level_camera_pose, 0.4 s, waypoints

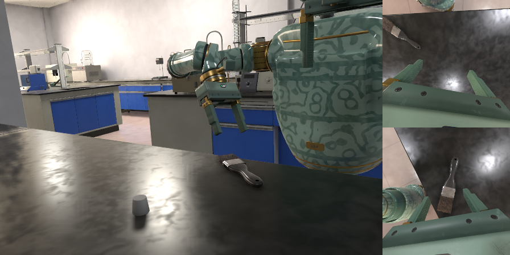R 88 160 716, 23 86 -45, -78 -12 -62, 80. L 239 4 470, 0 100 0, 63 0 -77, 110. Camera 1105, -1 21 98, 100 6 0
R522540429523586455422488438080 L560501368500600500563500423110

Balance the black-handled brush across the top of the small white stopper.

R523548424515581443403500475077
